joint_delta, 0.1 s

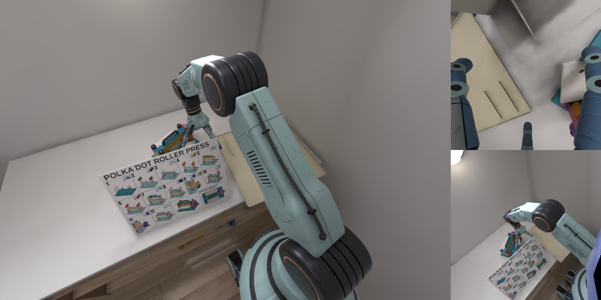R joints -6 46 74 -3 73 -14, 514 48 119, -33 -8 -94, 87 36 -33, 142, tips 0 -95 138, 94 37 135, -77 49 141. Torso joints 291. Base. Head -26 54. Camera 35 179 732, 53 -25 -81, -44 -90 0

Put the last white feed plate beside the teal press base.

R555458576486475506500t500501500i457500516m500500500 B500500499
